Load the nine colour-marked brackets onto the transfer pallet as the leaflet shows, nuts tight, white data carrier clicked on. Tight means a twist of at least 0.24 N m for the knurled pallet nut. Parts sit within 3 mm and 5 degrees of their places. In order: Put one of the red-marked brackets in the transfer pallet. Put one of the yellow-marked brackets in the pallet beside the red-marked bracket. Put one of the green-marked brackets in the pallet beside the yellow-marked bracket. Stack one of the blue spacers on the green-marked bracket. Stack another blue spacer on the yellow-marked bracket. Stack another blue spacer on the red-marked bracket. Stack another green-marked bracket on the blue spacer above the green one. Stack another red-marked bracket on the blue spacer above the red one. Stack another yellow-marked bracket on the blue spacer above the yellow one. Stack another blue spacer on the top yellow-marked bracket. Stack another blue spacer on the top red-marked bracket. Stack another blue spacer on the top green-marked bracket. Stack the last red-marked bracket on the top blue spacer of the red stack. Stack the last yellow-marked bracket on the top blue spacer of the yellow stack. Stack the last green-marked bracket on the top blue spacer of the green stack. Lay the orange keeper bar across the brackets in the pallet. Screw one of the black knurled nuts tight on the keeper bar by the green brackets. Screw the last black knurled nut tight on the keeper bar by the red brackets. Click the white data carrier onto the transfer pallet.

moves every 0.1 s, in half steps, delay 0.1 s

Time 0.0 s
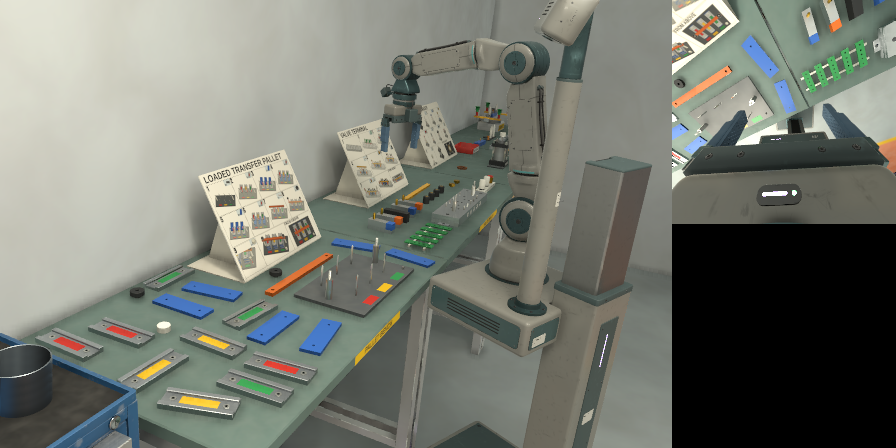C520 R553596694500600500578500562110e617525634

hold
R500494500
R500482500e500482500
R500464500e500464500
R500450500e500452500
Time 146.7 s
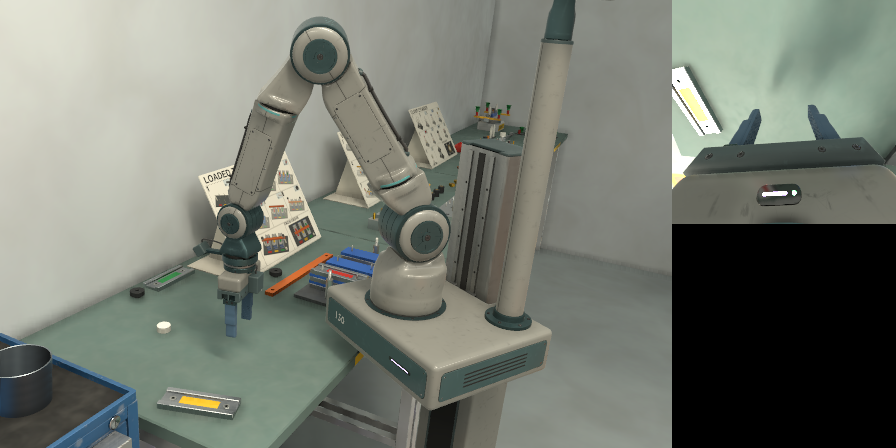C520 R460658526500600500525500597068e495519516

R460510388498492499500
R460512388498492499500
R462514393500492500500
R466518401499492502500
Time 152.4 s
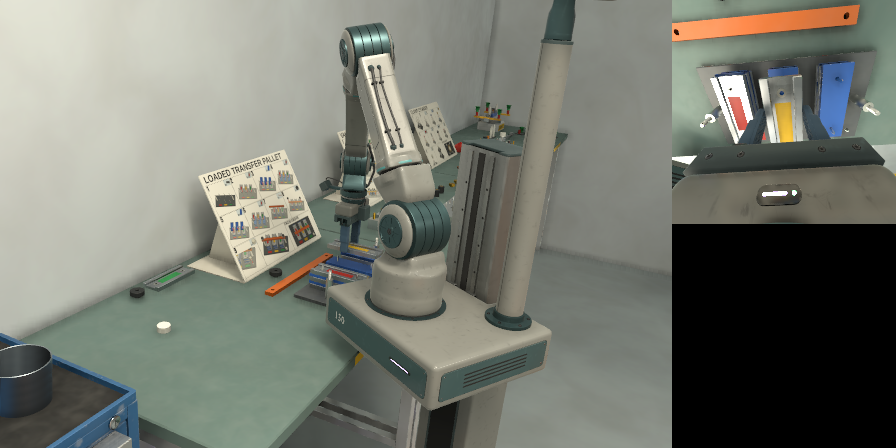C520 R519651630500600499546501589052e517521579

hold
hold
hold
hold
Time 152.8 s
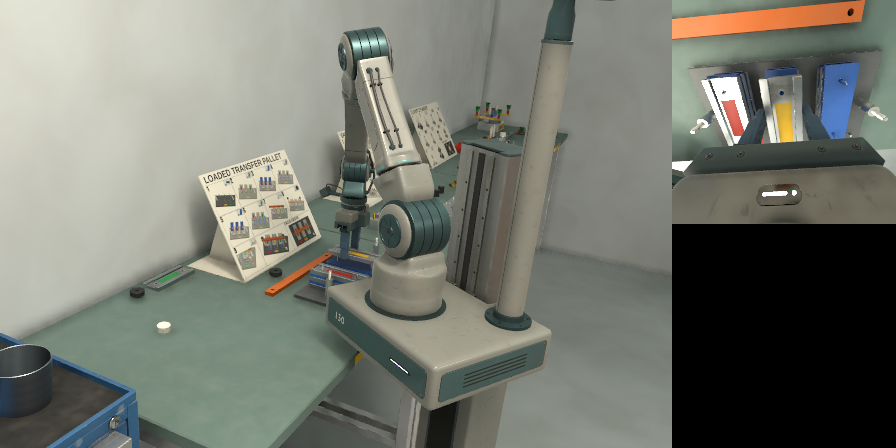C520 R519655629500600500546500589052e517522581

R497500501
R497504501
R497508501
R500510500
R500508500
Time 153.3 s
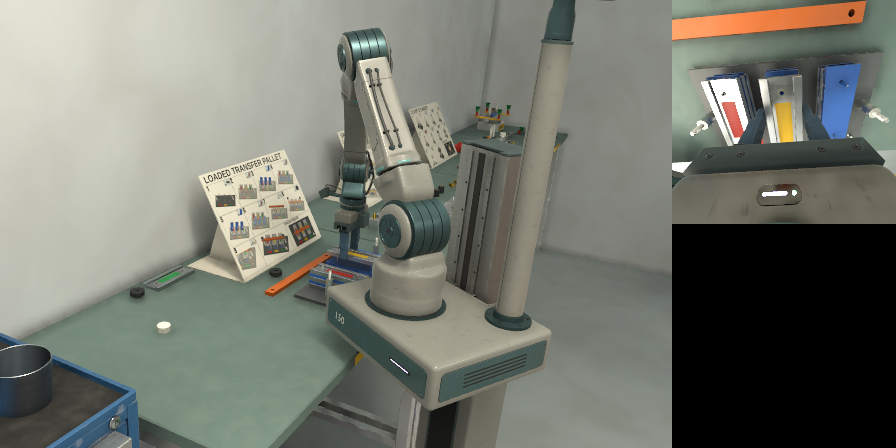C520 R519656630500600500546500589052e516523582

R500508500
R500510500
R500510500
R498512499
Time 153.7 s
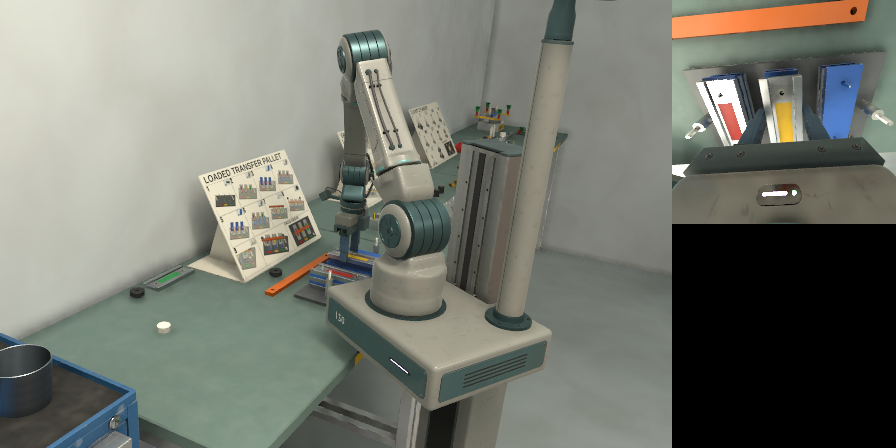C520 R519657630500600500546500589052e516524583

R498510499
R498510499501500503500
R498508499
R498506499500500500500
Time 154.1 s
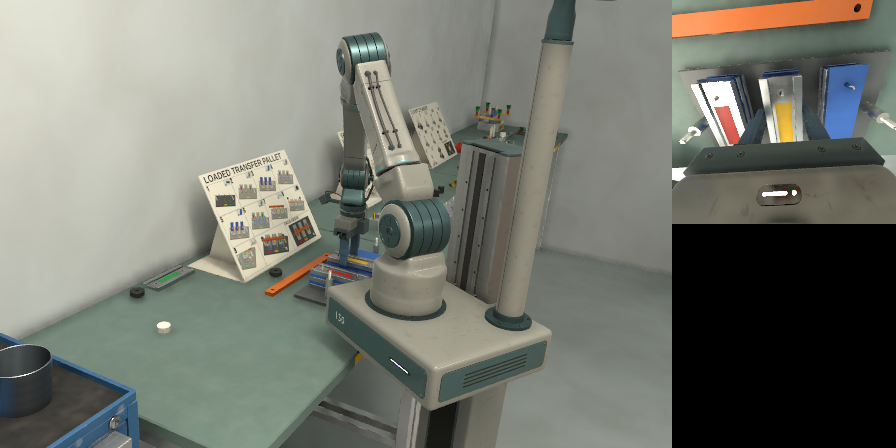C520 R519660630499600500546500589052e517525585

hold
hold
hold
R500498500500500500500
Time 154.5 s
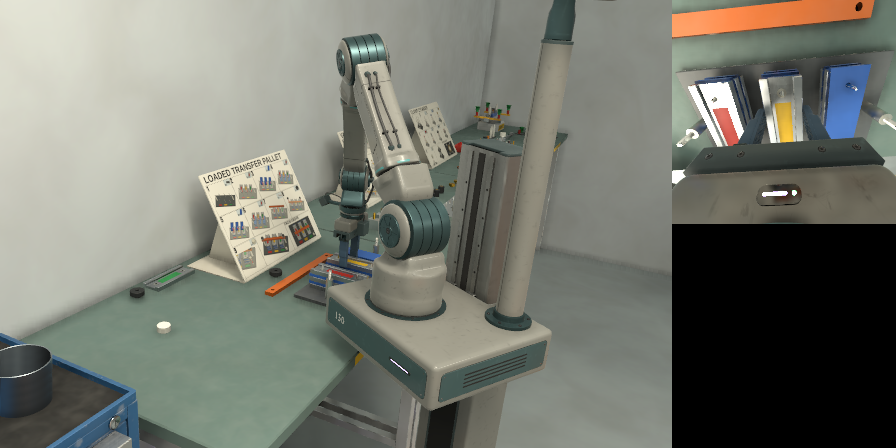C520 R519661630500600500547500588052e516526586

hold
hold
hold
R500500500500500500510
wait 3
